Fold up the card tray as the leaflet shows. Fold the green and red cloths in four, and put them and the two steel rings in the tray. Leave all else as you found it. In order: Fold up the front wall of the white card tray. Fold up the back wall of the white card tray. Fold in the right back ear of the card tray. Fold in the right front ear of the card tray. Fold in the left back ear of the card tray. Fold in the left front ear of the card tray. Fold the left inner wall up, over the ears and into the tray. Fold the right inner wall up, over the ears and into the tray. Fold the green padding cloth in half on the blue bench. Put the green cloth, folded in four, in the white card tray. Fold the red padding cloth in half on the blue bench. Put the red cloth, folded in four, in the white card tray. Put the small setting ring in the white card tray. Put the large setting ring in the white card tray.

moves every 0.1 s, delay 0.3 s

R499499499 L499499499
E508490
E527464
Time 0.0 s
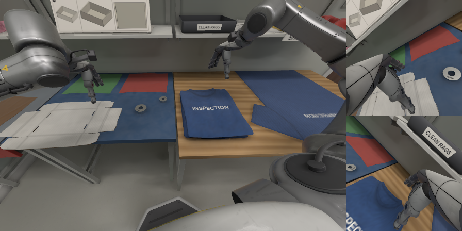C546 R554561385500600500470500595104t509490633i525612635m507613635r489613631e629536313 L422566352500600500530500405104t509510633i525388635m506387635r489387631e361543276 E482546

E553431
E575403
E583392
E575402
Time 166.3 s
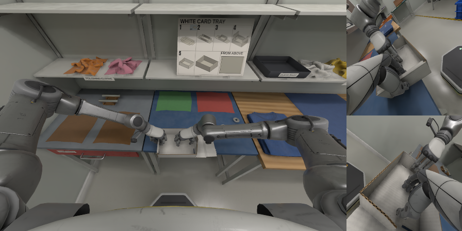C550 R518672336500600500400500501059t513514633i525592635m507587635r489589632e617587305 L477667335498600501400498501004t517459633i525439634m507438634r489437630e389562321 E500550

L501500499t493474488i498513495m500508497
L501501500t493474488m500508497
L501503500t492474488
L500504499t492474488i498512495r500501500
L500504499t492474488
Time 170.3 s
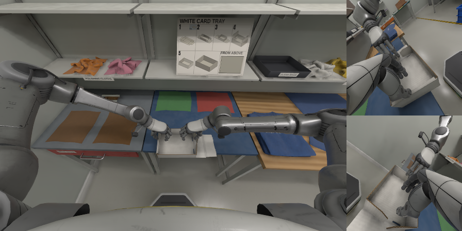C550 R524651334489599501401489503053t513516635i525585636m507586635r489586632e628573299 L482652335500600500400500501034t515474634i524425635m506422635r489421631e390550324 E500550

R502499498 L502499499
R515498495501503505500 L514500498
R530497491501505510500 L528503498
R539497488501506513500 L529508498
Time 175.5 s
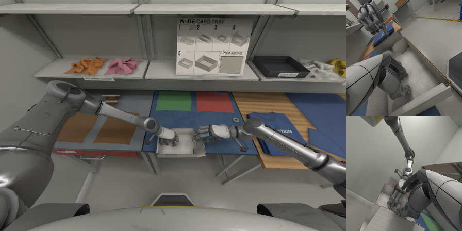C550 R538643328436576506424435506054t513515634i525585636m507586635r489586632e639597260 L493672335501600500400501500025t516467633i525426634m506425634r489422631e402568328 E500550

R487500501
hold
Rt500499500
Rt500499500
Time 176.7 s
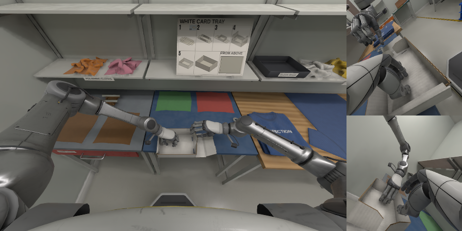C550 R534646339436576512426435514041t514523634i525579635m506581635r489581632e635601266 L494672335501600500400501500025t516467633i525426634m506425634r489422631e403568328 E500550

R495526502
R485515497
R479504495500501499500
R478500496
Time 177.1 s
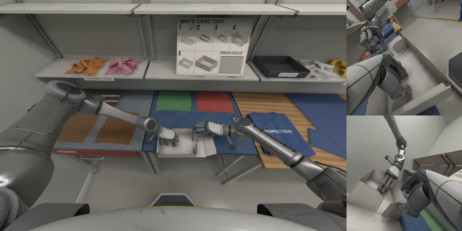C550 R538657345434574516429432518043t514521634i525580636m506580635r489581632e630608264 L494672335501600500400501500025t516467633i525426634m506425634r489422631e403568328 E500550

R480499498
R481499500e495501510
R481499503t500501500e494500512
R483499504
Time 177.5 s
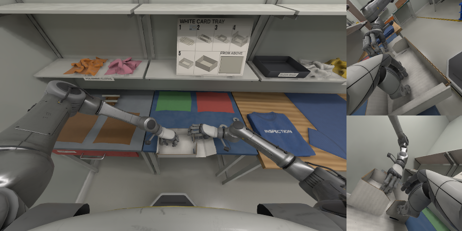C550 R530659343435574516428433519043t514521634i525580636m506580635r489581632e627612265 L494672335501600500400501500025t516467633i525426634m506425635r489422631e403568328 E500550

R485499505
R487499506
R490500506
R492500506
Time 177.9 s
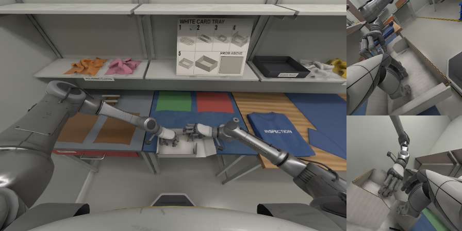C550 R522659345435574516428433519043t514521634i525580636m506580635r489581632e625612269 L494672335501600500400501500025t516467633i525426634m506425634r489422631e403568328 E500550

R495499504t500501501
hold
R499499500
R499500500t500502500
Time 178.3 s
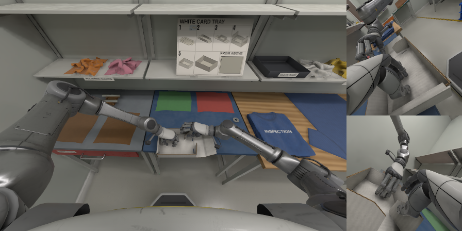C550 R519659347435574516428433519043t514521634i525580636m506580635r489581632e622613272 L494672335501600500400501500025t516467633i525426634m506425634r489422631e403568328 E500550

hold
R498500501
R496500503
R495499504t500501499
R496499505
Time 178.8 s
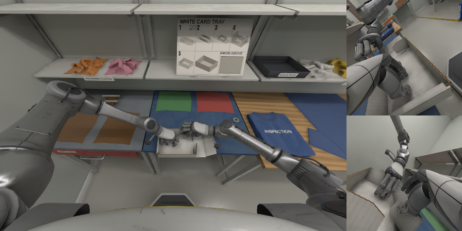C550 R518659348435574517428433519042t514521635i525580636m506580635r489581632e622613273 L494672335501600500400501500025t516467633i525426634m506425635r489422631e403568328 E500550

R496499504
hold
hold
hold
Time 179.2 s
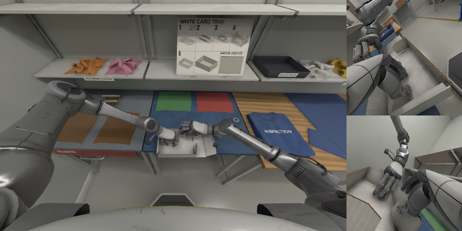C550 R517659349435574517428433519042t514522634i525580636m506580635r489581632e620614274 L494672335501600500400501500025t516467633i525426634m506425635r489422631e403568328 E500550

R506500493t500497500i500503500m500503500r500503500
R512499487t499493500i500506500m500506500r500505500
R518499485t499492500e513496485
R522500487m500503500e513495485
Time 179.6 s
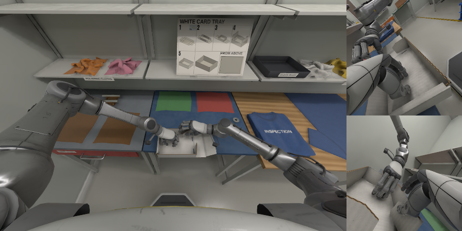C550 R517659350435574517428433519042t514522634i525580636m506580635r489581632e620614275 L494672335501600500400501500025t516467633i525426634m506425635r489422631e403568328 E500550

R525500492t500499500
R526499496
R529498494500499500500
R532497491500498501500t500501500
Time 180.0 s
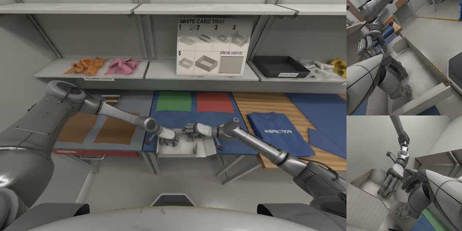C550 R524659344435574517428433519055t513515634i525585636m506586635r489586632e625612268 L494672335501600500400501500025t516467633i525426634m506425635r489422631e403568328 E500550

R533495489500497501500e511493485
R533495488500497501500e512491486
R532497487500498501500e510492485
R532499486500498502500e508494484
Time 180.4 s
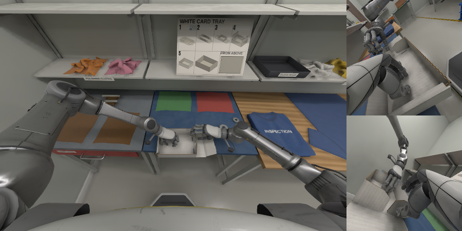C550 R535658342435574517428433518054t513515634i525586636m506586635r489586632e630610261 L494672335501600500400501500025t516467633i525426634m506425635r489422631e403568328 E500550

R531500485500498502500e507495485
R531501485500498501500e507495485
R530504485500498501500e505496487
R527508486500498502500e502499490
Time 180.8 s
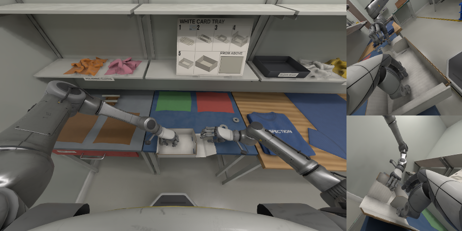C550 R549657336433573515429431515054t513516634i525586636m506586635r489586632e634606253 L493672335501600500400501500025t516467633i525426634m506425635r489422631e402568328 E500550

R516519490
R505528495
R499521498
hold
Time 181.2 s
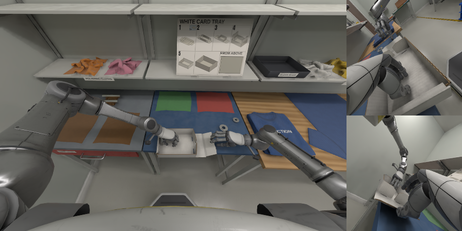C550 R564658329431571514431429513053t513516634i525586636m506586635r489586632e637605247 L493672335501600500400501500025t516467633i525426634m506425635r489422631e402568328 E500550

hold
hold
R490500500
R481500501
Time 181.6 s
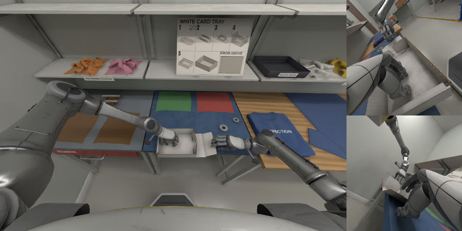C550 R566666328430570513431429513053t513516634i525586636m506586635r489586632e633609247 L493672335501600500400501500025t516467633i525426634m506425635r489422631e402568328 E500550

R477499501
R480498501e498502505
R485494500
R491488500
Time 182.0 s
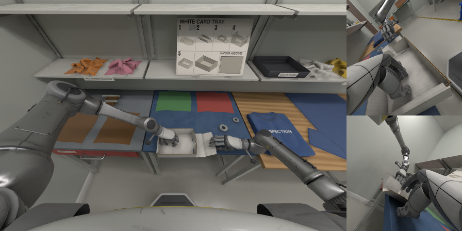C550 R562667328430570513431429513053t513516634i525586636m506586635r489586632e633610247 L493672335501600500400501500025t516467633i525426634m506425635r489422631e402568328 E500550

R492482501500499499500
R491479501500498498500
R488477501500498498500
R485476502500498498500
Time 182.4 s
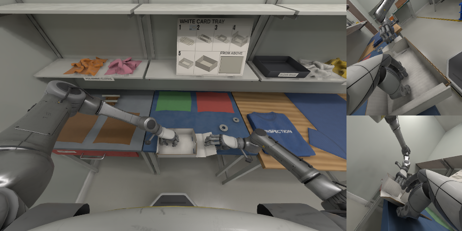C550 R556664328430571513431429513053t513516634i525586636m506586635r489586632e633610248 L493672335501600500400501500025t516467633i525426634m506425635r489422631e402568328 E500550

R482477502499498498500e507487513
R481480502499497498500e506487515
R480482502500497498500t500502500
R480484501500498498500
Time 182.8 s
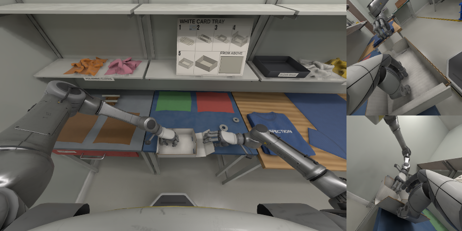C550 R551655329432573511428431511054t513515634i525586636m506586635r489586632e636605250 L493672335501600500400501500025t516467633i525426634m506425635r489422631e402568328 E500550

R478487500500498498500t501503500
R478489501500498498500t501504500
R486493501
R494497500t501504500
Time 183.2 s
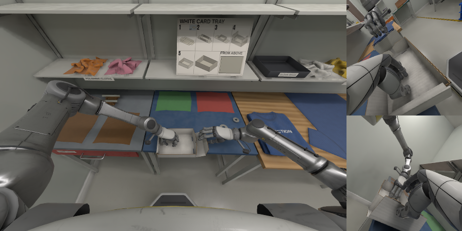C550 R543647330435575508425434509056t513514634i525586636m506586635r489586632e638600256 L493672335501600500400501500025t516467633i525426634m506425634r489422631e402568328 E500550

Rt501504500
hold
R500500499t500502500i500502499m500502500r500502500
R506503500500499504500t500497500i500505499m500505500r500506500
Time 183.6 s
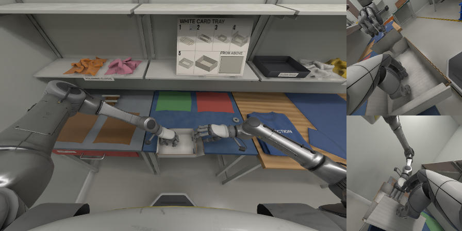C550 R538645330436577506424436508054t513515634i525586636m506586635r489586632e638599260 L494672335501600500400501500025t516467633i525426634m506425635r489422631e403568328 E500550

R512507500501498509500t499492500i500509500m500509500r500509500
R514511501501497512500t498488500i500510500m500510500r500510500
R512514501501497512500t498488499
R508517502501497511500t499491499e482522500
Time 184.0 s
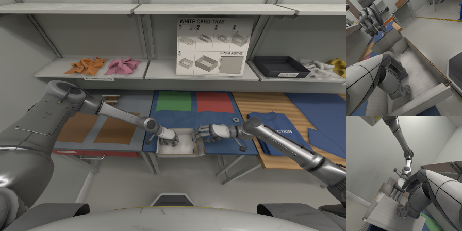C550 R540645330433574506427432507058t513515634i525589635m507589635r489590632e637600259 L494672335501600500400501500025t516467633i525426634m506425635r489422631e403568328 E500550

R505518501500498510500e482519504
R502517502500498508500t500498500
R498515502500498505500t500501500
R493510501500498503500t500502501
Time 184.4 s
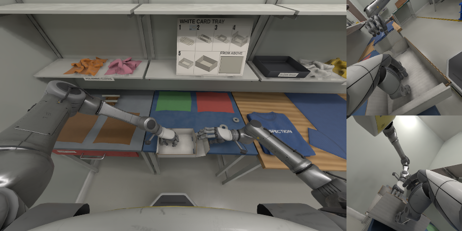C550 R544651330421561505439421503081t510501633i525597635m507597635r489598632e631610256 L493672335501600500400501500025t516467633i525426634m506425635r489422631e402568328 E500550

R490503500500499502500t500503501
R488497501500500502500t501504501
R487492501500500502500t501506501
R486490501500500504500t501507500
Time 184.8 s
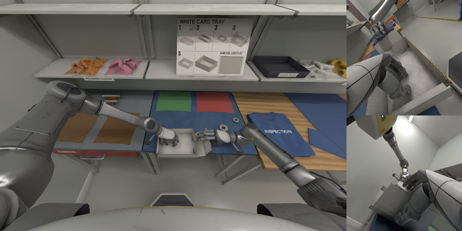C550 R543656331416555503445416501082t510499633i525597635m507598635r489598632e625616258 L493672335501600500400501500025t516467633i525426634m506425634r489422631e402568328 E500550

R485490500500500505500t501507500
R485492500500500504500t501507500
R485493500500499503500e488513498
R486494499500500503500t501505501e487513497
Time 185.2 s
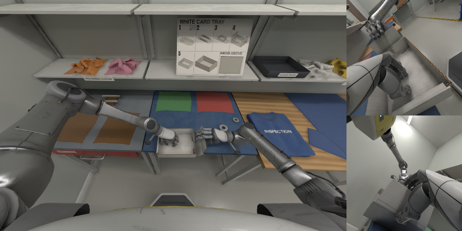C550 R539653331414551503449414501079t511502634i525597635m507598635r489598632e623618258 L493672335501600500400501500025t516467633i525426634m506425635r489422631e402568328 E500550

R487496499500500503500
R492497499
hold
hold
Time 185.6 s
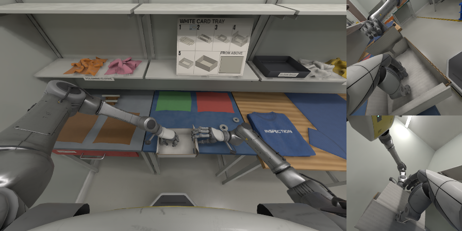C550 R533650331412548502452412501077t511504634i525597635m507598635r489598632e619622257 L494672335501600500400501500026t516467633i525426634m506425635r489422631e403568328 E500550

hold
R499501501i500495500m500496500r500497500
R500503501t501506500i500492500m500493500r500494500
R500504501t501508500i500489500m500490500r500491500
R500504501t502510500i500493500m500489500r500489500
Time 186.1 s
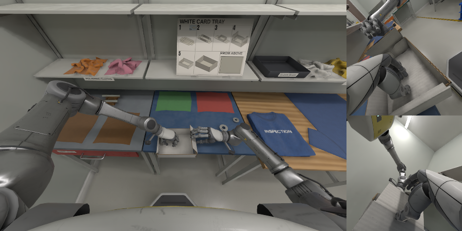C550 R532649331412547502453412501076t511506634i525597635m507598635r489598632e618623257 L494672335501600500400501500026t516467633i525426634m506425635r489422631e403568328 E500550

R500503502t502510500i500494500m500495500r500495500
R500503502t501503500i500495500m500495500r500495500
R500503502t500503500r500497500
R500504501t500499500i500500501m500500501
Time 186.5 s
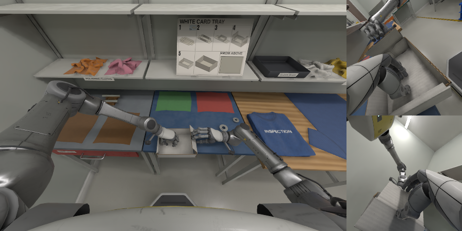C550 R533651332412547502453412501057t512513634i525586635m506586635r489587632e617623258 L494672335501600500400501500026t516467633i525426634m506425635r489422631e403568328 E500550

R500504501t500507499i499496500m500498500
R499504501t501515498i499492499m500496499
R499503502t501519497i499489498m500494498
R499502502500500499500t501513498i500495499m500496499
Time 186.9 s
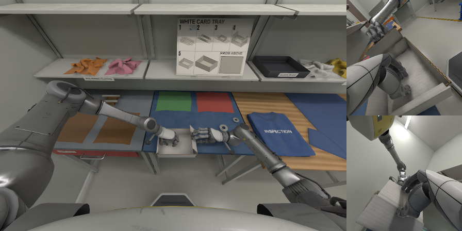C550 R534653333412547502453412501051t513516634i525583636m506584636r489584632e616624258 L494672335501600500400501500026t516467633i525426634m506425635r489422631e403568328 E500550

R498502503500499494500t499493501i501507501m500503501
R496502505500498489500t498489501
R496501504500499491500t498486502
Rt499495500i500503500
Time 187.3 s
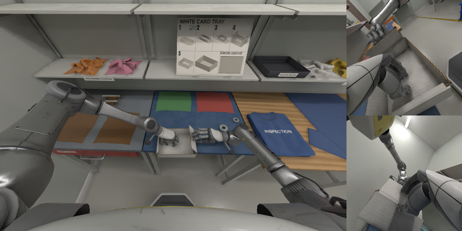C550 R534654333412547502453412501032t515528633i524574634m506578634r489583632e616624259 L493672335501600500400501500026t516467633i525426634m506425634r489422631e403568328 E500550

Rt500501500i500501500
L499500500500500500500
hold
L500500499
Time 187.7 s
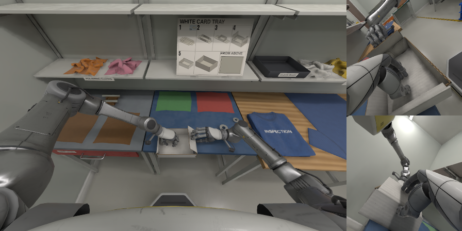C550 R533655335417556501444417501050t513517634i525583635m506582635r489583632e618621262 L494672335501600500400501500026t516467633i525426634m506425635r489422631e403568328 E500550

Ri500499500
L499501498
Lm500501500r500501500
R497500499500500494500 Lt499504500m501500500
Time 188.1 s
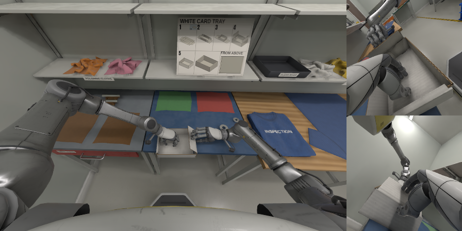C550 R533655334417556501444417501047t513519634i525583635m506582635r489583632e619621261 L494672335501600500400501500034t515473634i525423635m506423635r489422631e403567327 E500550

R495501498500499487500
R494502498500499483500 Lt499505500m500499500
R493503499500500483500 Lr500499500
R493503499500500483500m500499500 Lt499504501i500499500
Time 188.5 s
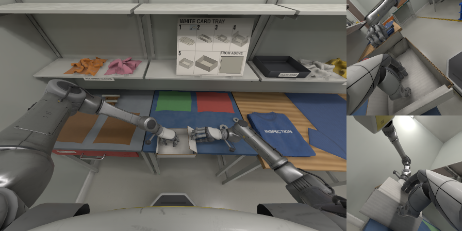C550 R533655334421561501439421501047t513519634i525582635m506583635r489583632e619620261 L494672335500600500400500500034t515474634i525423635m507423635r489422631e403567328 E500550

R494504499500500483500e512479517
R495505499501500485500e510480517 Lt499504501
R496506499501500487500
R496508499500500489500m500498500
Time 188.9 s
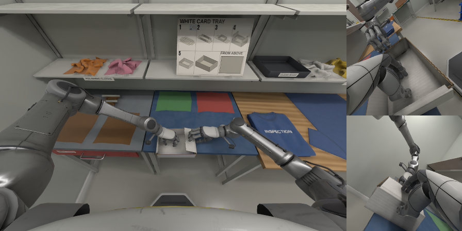C550 R531658334438579500421438501047t513519634i525582635m506583635r489583632e625613265 L494672335501600500400501500037t514476634i525423635m506422635r489422631e403567328 E500550

R497509499500500491500
R498508499500500492500m500498500
R499508499500500493500
R499505499500500495500
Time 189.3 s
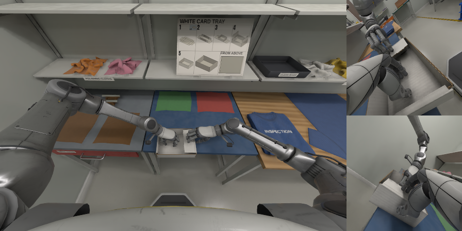C550 R530661334452588500412452501047t513519634i525582635m506583635r489583632e629606271 L494672335500600500400500500037t514476634i525422635m506422635r489421631e403567328 E500550

hold
R500501499m500498500
hold
hold
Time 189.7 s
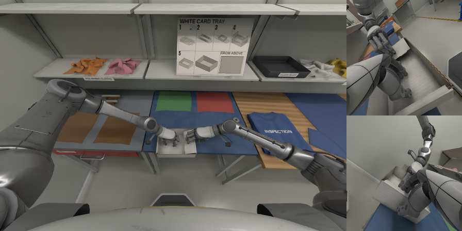C550 R530664334460592500408460500047t513519634i525582635m506583635r489583632e629604274 L494672335500600500400500500037t514476634i525422635m506422635r489421631e403567328 E500550

R498502499500500495500t500501500m500499500r500499500
R497504499500500491500t501504500r500495500
R497503500501500489500t501505500m500500501r500494500
R497503500501500489500m500500501r500494500 Lt499505500
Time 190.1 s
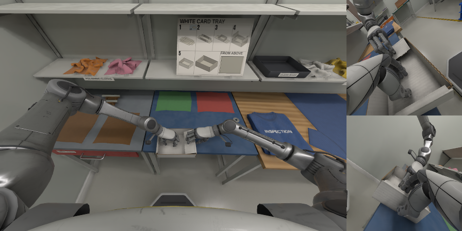C550 R531664334461592500408461501047t513519634i525582635m507583635r489583632e629604274 L494672335500600500400500500037t514476634i525422635m506422635r489421631e403567328 E500550

R498503500500500488500t501504500m499500500r500499500
R498503499500500488500t501504500m500500499
R499503499500500488500
R499503499500500489500t501503500
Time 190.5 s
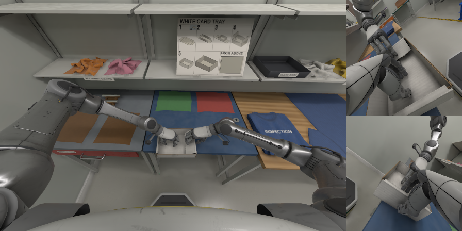C550 R530665334476597500403476500043t514524634i525582635m507583636r489578632e628601278 L494672335500600500400500500038t514476634i525422635m506422635r489421631e403567328 E500550

R500502499500500491500t501503500
R501501499500500492500 Lt499503501
R501501499500500493500t500503500
R501500499500500495500t500503500
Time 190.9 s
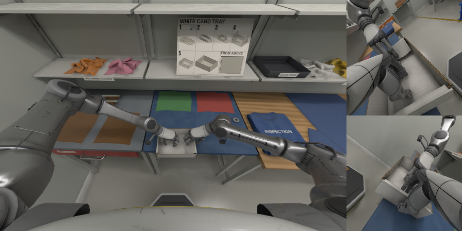C550 R530666334490599500401490500039t515527634i525582635m506583635r489579632e626601282 L494672335501600500400501500039t514477634i525422635m506422635r489421631e403567328 E500550

R502500499500500496500 Lt500503501
R503500499500500497500t500503500
R502500499499500498500m500500501
R502499499t500502500i500499500
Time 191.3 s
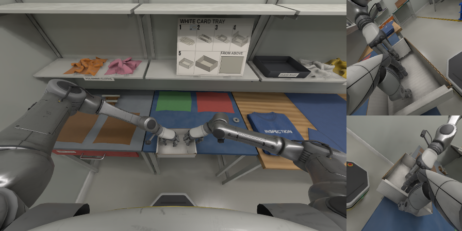C550 R531666334499600500400499500036t515531634i525583635m507583635r489579632e625600285 L494672335500600500400500500038t514477634i525422635m506422635r489421631e403567328 E500550

R502499499t500502500i500499500
R502500499t500502500
Rt500502500i500499500m500499499r500498499
Rt500502500 Lt500503500
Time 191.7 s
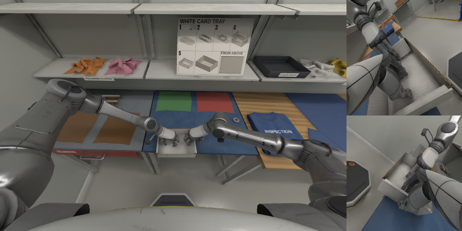C550 R532666334502600500400502500034t516534634i525584636m507584636r489580632e625600285 L494672335500600500400500500038t514476635i525422635m506422635r489421631e404567328 E500550

hold
Rt500502500r500499500
Rt500502500m500499500
Rm500499500
Rt500502500
Rt500502500
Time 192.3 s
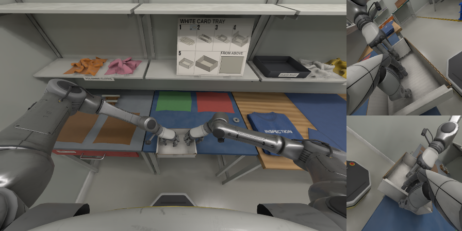C550 R532666334502600500400502500031t516537634i525584636m507585635r489581632e625600285 L494672335500600500400500500038t514476634i525422635m506422635r489421631e404567328 E500550

R499500499t500500501i500499500
R498500499t500505498i499495499m500497499
R498501499
R498501499t501507497i500495499
Rt501508497i500495500m500498500r500498499
Rt501510497 Lt500502500
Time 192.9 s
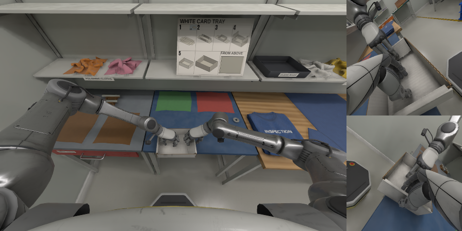C550 R532666334502600500400502500030t516538635i525583635m507584635r489581632e625600285 L494672335500600500400500500038t514477634i525422635m506422635r489421631e404567328 E500550

R499500499t501511497i499495500m500498500
Rt501512497m500498500 Lt500501500
Rt501512496i500494499m500498500
Rt501513496i500493499m500497500
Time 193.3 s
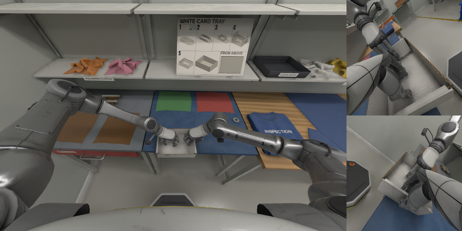C550 R532667334502600499400502500028t517538634i525582635m507583635r489580631e624600285 L494672335500600500400500500039t514477634i525422635m506422635r489421631e403567328 E500550

Rt501513495r500499500
R499499499t501514495i499492499m500497499 Lt500499500
Rt501515495m500497499r500499500
Rt501515495i499492498m500497499r500498500 Lt500498500
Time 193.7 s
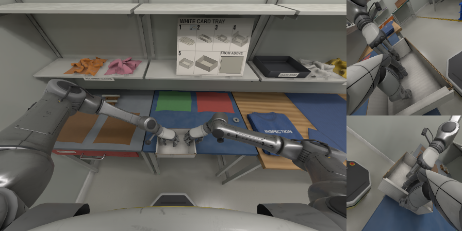C550 R532667334502600499400502500024t517540633i525581635m507581635r489579631e625600285 L494672335500600500400500500040t514478634i525422635m506422635r489421631e403567328 E500550

Rt501516494i499492498m500497499 Lt500497500
Rt500516494i499491498m500496499r500498500
Rt500517493i499491498r500498500 Lt501495500
Rt500518493r500498500
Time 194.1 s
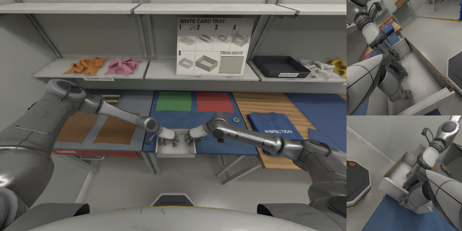C550 R532667334502600499400502500020t517542633i525579635m507580635r489578631e625600285 L494672335500600500400500500040t514479634i525422635m506422635r489421631e403567328 E500550

Rt500519492i500490498m500497500r500498500 Lt501494500
Rt500520492r500497500 Lt501494500
Rt500521491i499489498m500496499 Lt501493500
Rt501522490i499488498r500497499
Rt501524489i499487497m500495499r500496499 Lt501493499
Rt501525489 Lt501493499
Rt501526488i499487497 Lt501492499
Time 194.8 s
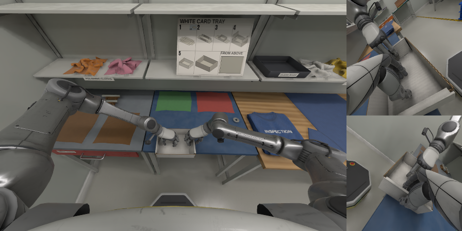C550 R532667334502600499400502500017t518544633i525577635m507577634r489576631e625600285 L493672335500600500400500500040t514478635i525422635m506422635r489421631e404566328 E500550

Rt501527487i499486496 Lt501493499
Rt501527487
Rt501527487 Lt501493498
Rt501527487
Rt501527487r500496499
Rt500526488m499495499 Lt500502500
Rt500526488 Lt499505501
Rt500526488
